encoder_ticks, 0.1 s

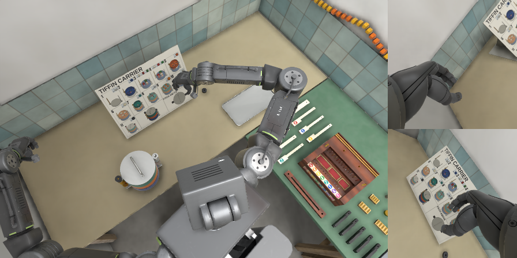R joints 105 78 -108 118 74 -52 29, 497 -304 1055, 0 0 -100, 96 28 1, 40, tips 13 13 104, 20 65 106, 6 65 105, -9 34 55, -18 33 50. L joints 84 46 -66 73 81 -71 -1, 653 272 1130, 0 0 -100, -91 43 0, 24, tips 13 -21 104, 17 -57 105, 4 -58 105, -10 -58 102, -23 -60 92. Torso joints 778. Base. Camera 58 63 2026, 26 -26 -93, -71 -71 0
3243,2936,820,3387,2889,1459,2381,40,13,13,104,20,65,106,6,65,105,-9,34,55,-18,33,50,3004,2574,1299,2876,2966,1245,2036,24,13,-21,104,17,-57,105,4,-58,105,-10,-58,102,-23,-60,92,778,0,0,2048

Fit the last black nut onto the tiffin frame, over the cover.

3232,2980,831,3300,2906,1454,2338,40,13,13,104,20,65,106,6,66,105,-9,34,56,-18,33,49,3004,2574,1299,2875,2965,1245,2036,24,13,-21,104,17,-57,105,4,-58,105,-10,-58,102,-23,-59,92,778,0,0,2048
